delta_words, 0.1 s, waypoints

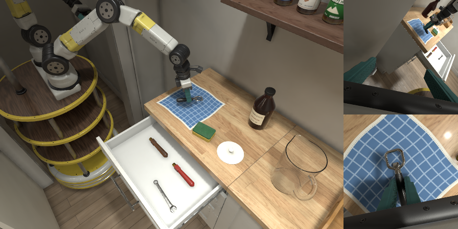R 68 831 840, 18 98 -4, 15 -7 -99, 18. L -467 655 1295, 69 57 -45, -26 -38 -89, 110. Camera 1018, -2 75 66, 100 2 0

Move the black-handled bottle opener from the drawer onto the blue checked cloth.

R right 5 down 19 away 6 tipaway 1 close 18 L near 1 tipaway 0
